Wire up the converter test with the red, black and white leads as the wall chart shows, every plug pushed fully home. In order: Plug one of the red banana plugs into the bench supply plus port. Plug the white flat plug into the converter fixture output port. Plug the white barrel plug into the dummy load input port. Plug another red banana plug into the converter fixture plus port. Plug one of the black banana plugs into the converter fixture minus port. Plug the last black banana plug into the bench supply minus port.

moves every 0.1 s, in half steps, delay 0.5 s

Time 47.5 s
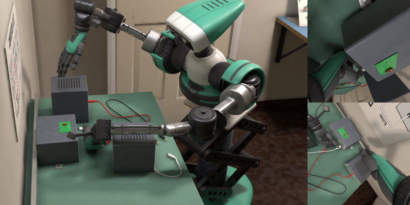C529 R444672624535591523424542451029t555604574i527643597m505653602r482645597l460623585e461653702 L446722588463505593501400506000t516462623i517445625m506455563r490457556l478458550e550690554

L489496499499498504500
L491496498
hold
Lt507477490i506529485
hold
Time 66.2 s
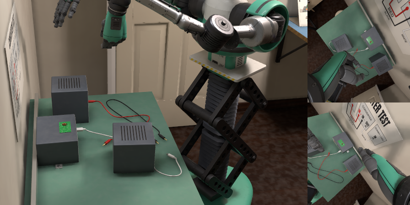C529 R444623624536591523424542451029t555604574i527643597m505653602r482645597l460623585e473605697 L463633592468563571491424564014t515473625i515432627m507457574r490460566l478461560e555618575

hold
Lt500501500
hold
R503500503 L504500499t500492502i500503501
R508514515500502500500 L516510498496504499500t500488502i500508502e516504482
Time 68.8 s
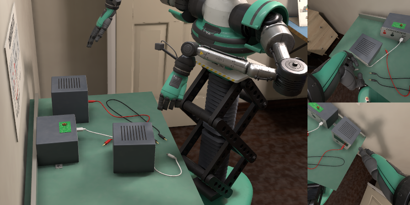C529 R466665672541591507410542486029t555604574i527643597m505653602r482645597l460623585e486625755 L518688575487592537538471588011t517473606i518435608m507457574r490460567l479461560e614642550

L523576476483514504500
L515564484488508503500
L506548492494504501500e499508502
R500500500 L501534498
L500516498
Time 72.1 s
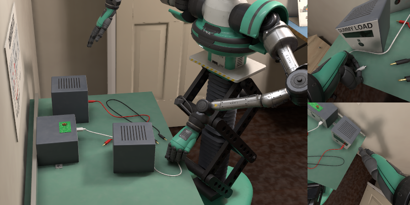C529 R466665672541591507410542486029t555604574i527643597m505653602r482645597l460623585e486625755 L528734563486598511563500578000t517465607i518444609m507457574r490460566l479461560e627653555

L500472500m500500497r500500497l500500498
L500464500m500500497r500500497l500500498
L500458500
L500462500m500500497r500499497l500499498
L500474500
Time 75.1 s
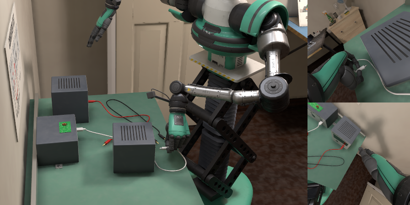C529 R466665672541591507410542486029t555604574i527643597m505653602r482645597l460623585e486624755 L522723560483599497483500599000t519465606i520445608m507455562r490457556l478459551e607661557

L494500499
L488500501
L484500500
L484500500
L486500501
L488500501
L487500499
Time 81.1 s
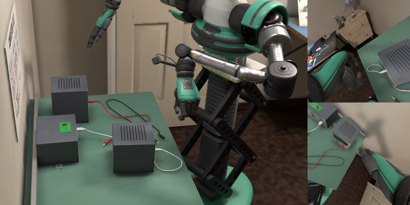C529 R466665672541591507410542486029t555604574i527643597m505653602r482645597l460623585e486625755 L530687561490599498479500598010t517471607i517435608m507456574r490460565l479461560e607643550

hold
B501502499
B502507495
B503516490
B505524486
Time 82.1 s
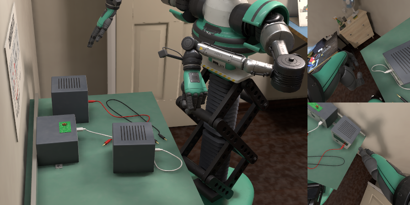C529 R466665672542591507410542487029t555604574i527643597m505653602r482645597l460623585e489624754 L535682561491600498480500598010t517471607i517435608m507456574r490460566l479461560e611638546

B515562463
B516565461
B517567459
B517569458
B517569458
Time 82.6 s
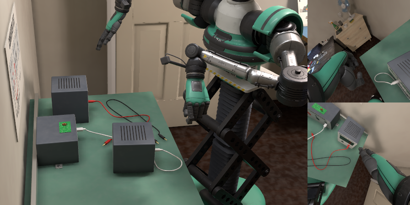C529 R478665661542591503409542496029t555604574i527643597m505653602r482645597l460623585e507624741 L535682544491600499490500600010t517471607i517435608m507456574r490460566l479461560e609638523

B517568459
B517565460
B515562462
B514558465
B513554468
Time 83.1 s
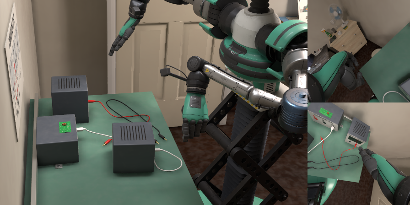C529 R492664643542591496410542509029t555604574i527643597m505653602r482645597l460623585e533624718 L531682519490600501505500600010t517471607i517435608m507456574r490460566l479461560e601638487

B511548471
B509541475
B508533480
B506526484
B504518489
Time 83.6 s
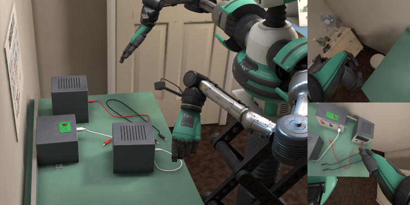C529 R502664624541591491412542522029t555604574i527643597m505653602r482645597l460623585e554624693 L523682495491600502519500598010t517471607i517435608m507456574r490460566l479461560e588638454

B502509495
hold
hold
hold
hold
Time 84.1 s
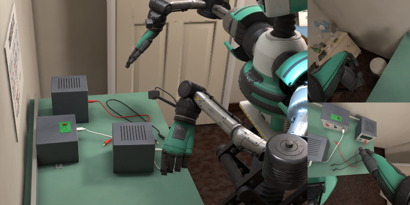C529 R508664612540591487414542530029t555604574i527643597m505653602r482645597l460623585e565624676 L517683482491600503528499596010t517471607i517435608m507456574r490460566l479461560e578638435

hold
Rt501500500
Rt512491506i497495506m499490509r500497503
Rt523465522i493483516m499450524r501477517l501490509
Rt511435540i490473522m500406505r504425518l507456519
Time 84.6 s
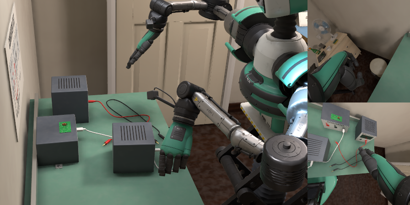C529 R508665611540591486415542530029t555604574i527643597m505653602r482645597l460623585e566624674 L516682481491600503529500596010t517471607i517435608m507456574r490460566l479461560e577638433

Rt476412545i492473519m502405466r507402482l516424499
Rt445416530i495477513m502441453r506424454l516430469
Rt449448513r504467455l507458460
Rt470471499l506489472
Rt487488497m500499494r501499493l504500489
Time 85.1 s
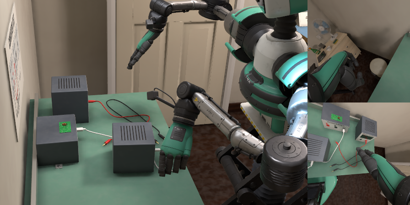C529 R508665611540591487415542530029t567594581i524638603m504638614r482639603l460621587e566624674 L516682481491600503529500596010t517471607i517435608m507456574r490460566l479461560e577638433

R498502499t493501500i500498501r500500495 L497500503500502500500
R487516491501502504500t495510500i500493501r500500496 L486504512501508498500e489492505
R477532483499504506500t498512501i500488501 L471506524503514495500e474484513
R465548476500506508500t499510499i499487499r500500499 L457510533504520493500e467490518
R458558471501506512500t500508495i500488492 L447512542506526490500e463498524
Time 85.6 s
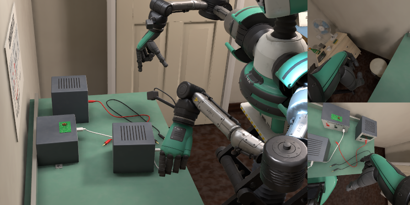C529 R508664611540591487415542530065t522494625i515605624m506544579r490540572l478538564e566624674 L516682481491600503529500596010t517471607i517435608m507456574r490460566l479461560e577638433

R452566464499506515500t500510488i500488485 L442514547508530490500
R452572463499508515500t500511483i501489484 L438516550508532490500
R449572461499510515500t500509486i501490489 L436514551508532490500
R449572461500508516500t501510492i502490496 L438512550508532490500
R449572461500508516500t501511497i501490499 L442512547510534491500
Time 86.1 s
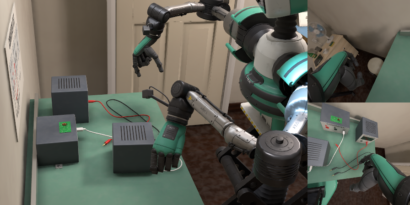C529 R503671607536592486414539533051t516501625i515592625m506543574r490540567l478539560e562625672 L511684485495600505538497592010t517471607i517435608m507456574r490460566l479461560e572636436

R449572461500508516500t502512499i501495500 L447510542510534491500
R449572461500508516500t501509500i500495500 L453506536508532490500
R450572463500508516500t500499500i500498499 L459504533508532490500
R450574463498510517500t499501498i501491496m501500498r500500498l500500498 L464502528508532492500
R452572464498510517500t500498500i500498500m500501500r500500499l501500500e464530453 L469500524508532492500
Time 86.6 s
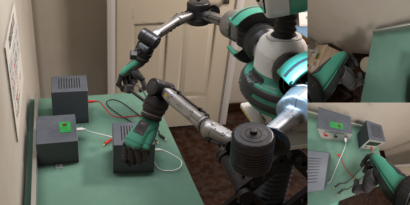C529 R490690597524596484412528539026t516517607i516574607m506543574r490540566l478539560e550630666 L495688499509599511562486577010t517471607i517435608m507456574r490460566l479461560e560637445

R459564469499508515500t501502500r500501500 L474500519506528492500
R469550475499508515500t501502500i500499501r500500501 L479500515504522493500
R479538482501506512500t501510496i502491496m500500498r500500498l500500498 L486498512505516495500
R487526491500504510500t500501500i500499500m500500501r500499500l499500500 L492498508503510497500
R495512495t500499501i499503501m500500501l500500501
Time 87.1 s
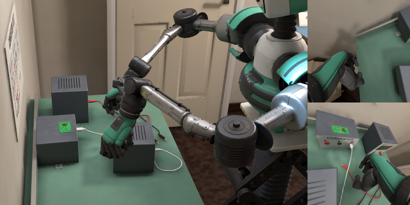C529 R475710587509598482412517545013t517526606i518565606m506543574r490540566l478539559e539638655 L483690509523596514580473554010t517471607i517435608m507456574r490460566l479461560e553638453

Rr500500501l500500501
hold
R500500500i500501501
hold
R500504498
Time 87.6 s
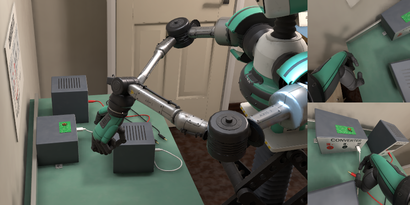C529 R467723581498598482414507550003t518533604i519559605m506543573r490540565l479539558e533644646 L478690513532594513586466537010t517471607i517435608m507456574r490460566l479461560e550638458

R501510496500502500500
R501516496
R501518494498502500500
R501520496
R501522498500502500500
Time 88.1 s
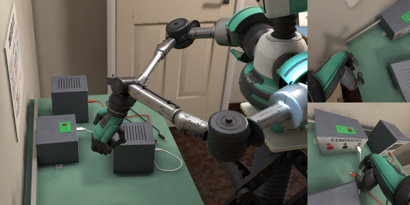C529 R467723581497598482414507551010t518529606i518565608m506544574r490540566l479539560e533645646 L478690513532594513587466537010t517471607i517435608m507456574r490460566l479461560e550638458

R501524498
R502524500
R504518509
R508512515
R510508516
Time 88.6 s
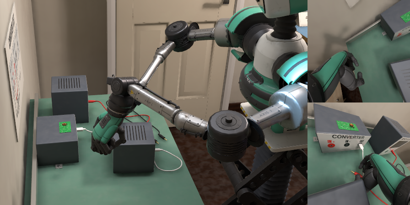C529 R467728580497598481415507552010t518529606i518565608m506544574r490540566l479539560e533647644 L478690513532594513587466537010t517471607i517435608m507456574r490460566l479461560e550638458

R510506514
R506506509
R503506505i499499499
hold
hold
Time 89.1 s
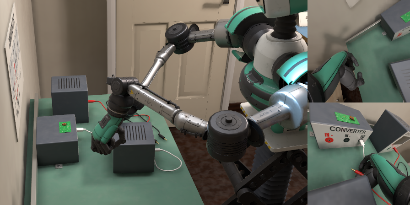C529 R468733581497598481415507552010t518529606i518565608m506544574r490540566l479539560e533649643 L478690513532594513587466537010t517471607i517435608m507456574r490460566l479461560e550638458

hold
R502502501t500505500i501495500
R502504501
hold
Ri500495500
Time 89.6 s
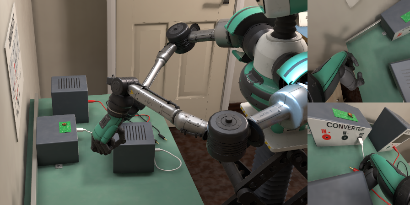C529 R469734583496598481415507552010t518529606i518565608m506544574r490540566l479539560e534649645 L478690513532594513586466537010t517471607i517435608m507456574r490460566l479461560e550638458

Ri500495500
Rt500501500i500495500
Rt499502500i500495500
Rt500501500i499500500
R502494500t500507497i501492496m500500499r500501499l500500499
